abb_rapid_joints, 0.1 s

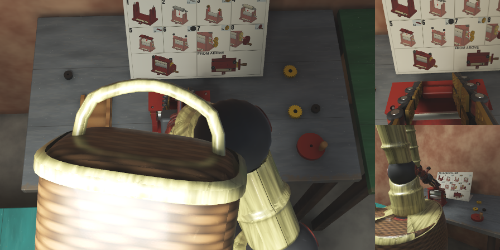R joints -18 -14 49 130 -140 38 -13, 483 34 187, 75 -17 -64, -22 -98 1, 49. Torso joints 246. Base. Camera -95 162 1414, 37 -10 -92, -25 -97 0
MoveAbsJ [-18.1,-13.7,49.1,129.5,-140.0,37.7,-13.0], vmax, fine, tool0;
g_MoveTo 49.0;
Set_torso [246.2];
Set_base [0.0,0.0,0.0];

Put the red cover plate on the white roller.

MoveAbsJ [-18.1,-13.5,49.5,129.3,-140.2,38.0,-12.6], vmax, fine, tool0;
g_MoveTo 39.6;
